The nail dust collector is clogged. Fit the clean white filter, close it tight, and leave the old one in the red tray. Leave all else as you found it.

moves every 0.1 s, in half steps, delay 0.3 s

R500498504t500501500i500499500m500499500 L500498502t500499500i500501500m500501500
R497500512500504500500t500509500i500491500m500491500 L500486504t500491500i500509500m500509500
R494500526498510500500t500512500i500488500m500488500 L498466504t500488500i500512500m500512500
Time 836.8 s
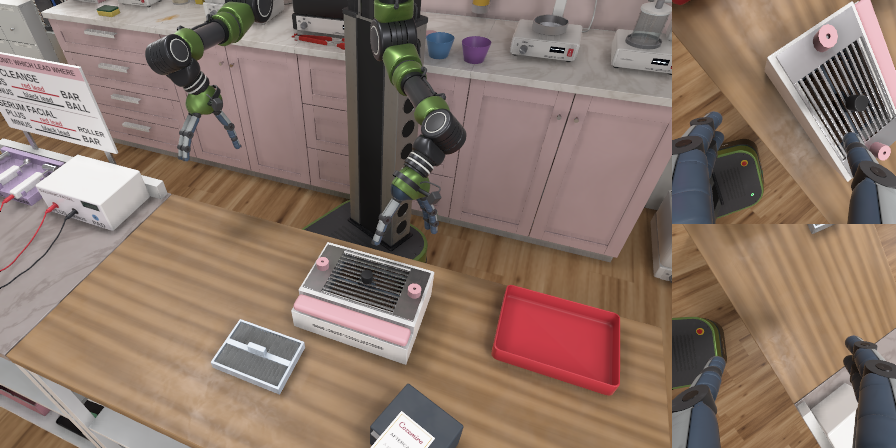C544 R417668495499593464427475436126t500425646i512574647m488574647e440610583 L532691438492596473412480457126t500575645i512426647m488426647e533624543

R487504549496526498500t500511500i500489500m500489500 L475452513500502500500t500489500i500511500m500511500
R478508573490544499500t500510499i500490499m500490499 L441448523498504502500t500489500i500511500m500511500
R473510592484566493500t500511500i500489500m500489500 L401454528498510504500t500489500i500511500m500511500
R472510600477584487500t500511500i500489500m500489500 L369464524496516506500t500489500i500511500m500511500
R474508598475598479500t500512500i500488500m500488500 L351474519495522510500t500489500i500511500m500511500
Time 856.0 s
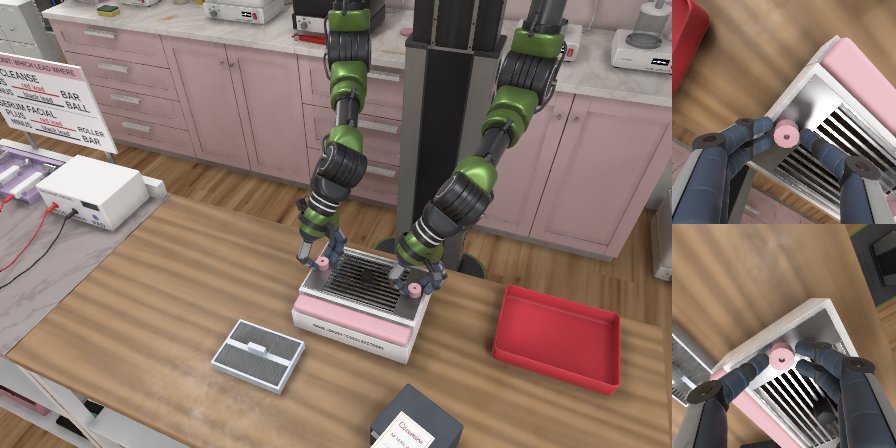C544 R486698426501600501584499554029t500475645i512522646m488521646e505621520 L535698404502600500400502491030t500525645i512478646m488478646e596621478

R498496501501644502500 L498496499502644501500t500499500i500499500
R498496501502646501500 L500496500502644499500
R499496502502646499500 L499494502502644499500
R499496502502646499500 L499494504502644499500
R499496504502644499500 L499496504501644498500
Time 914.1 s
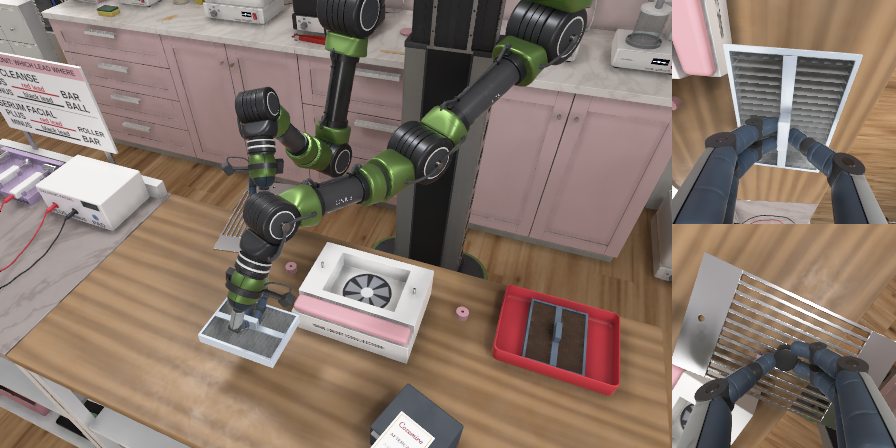C544 R450682454482598495471500596015t500483644i512516646m488515645e489694519 L451689382481598508459500409006t500511645i512488647m488488647e538642445

R502436501e499440498 L505438503e499434498
R502440501e500440500 L503440503e499434498
R504438501e499440498 L502438501e497434497
R504440501e499442498 L502440501e497434497
R504440501e499442498 L504440501e499436496
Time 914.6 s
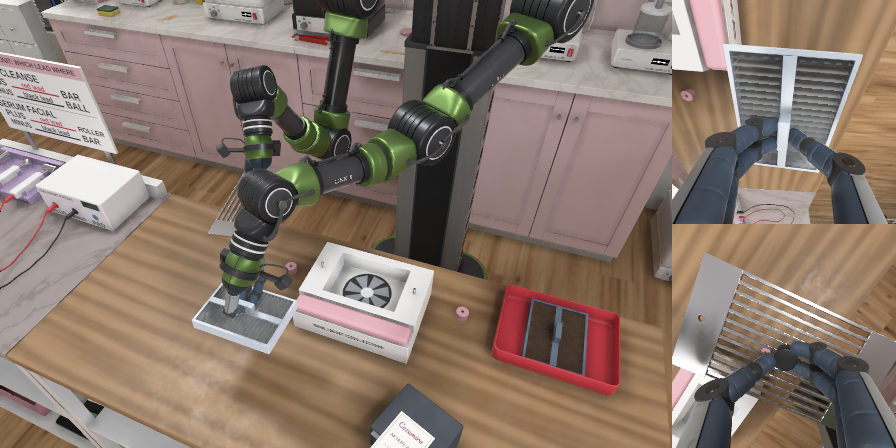C544 R450672454482598495471500596015t500483644i512516646m488515645e489682519 L451679382481598508459500409006t500511645i512488647m488488647e538630445

R502438501e497442497 L505438503e499436496
R502440501e498442499 L505440503e499436498
R502440501e499442498 L505440503e499436498
R502440501e499442498 L505440503t500483493e499434496
R502438501e497440497 L505438503e499434496
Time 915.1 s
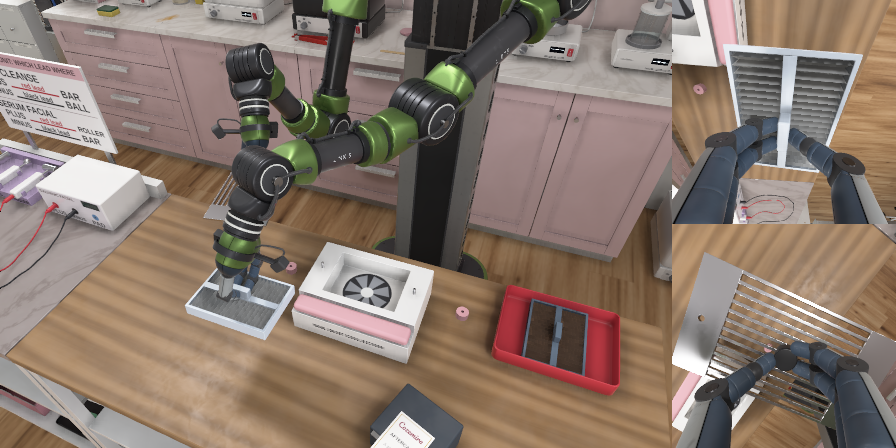C544 R450659454482598495471500596015t500483644i512516646m488515645e489671519 L451666382481598508459500409006t500511645i512488647m488488647e538619445

R502438501e499440498 L504438501e497434497
R504438501e499440498 L502438501e497434497
R505438503e499442498 L502438501e497434497
R505438503e499442496 L503438503e497436497
R503440503e497442497 L505440503e499436496
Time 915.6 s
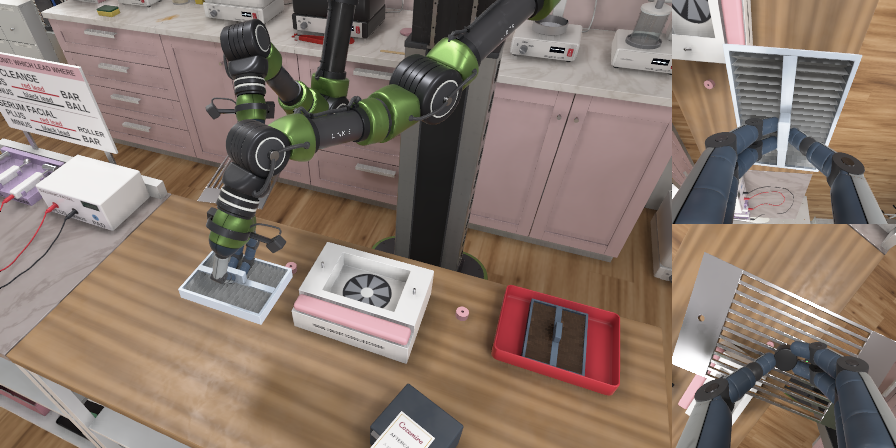C544 R450648454482598495471500596015t500483644i512516646m488515645e489659519 L451655382481598508459500409006t500511645i512488647m488488647e538608445

R502442501e499442498 L505442503e499436498
R502442501e499442498 L505442503e499436496
R504442501e499442498 L505442503e499436496
R504440501e499442498 L505440503e499436496
R504438501e499440496 L505440503e499434496
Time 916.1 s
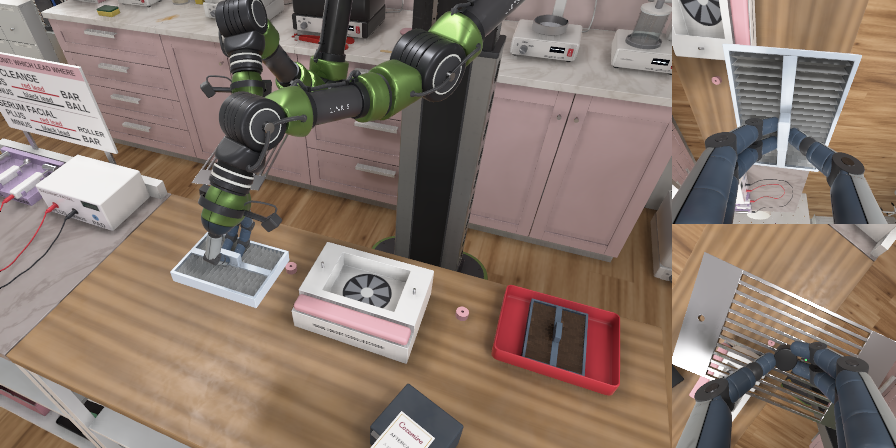C544 R450638454482598495471500596015t500483644i512516646m488515645e489648519 L451645382481598508459500409006t500511645i512488647m488488647e538596445

R502438501e499440498 L505438503e499432496
R502442501e501440502 L505442503e499432496
R502450501e504444505 L505450503e499434496
R502460501e503454503 L505460503e499446496
R505470503e501468502 L504470501e499458496
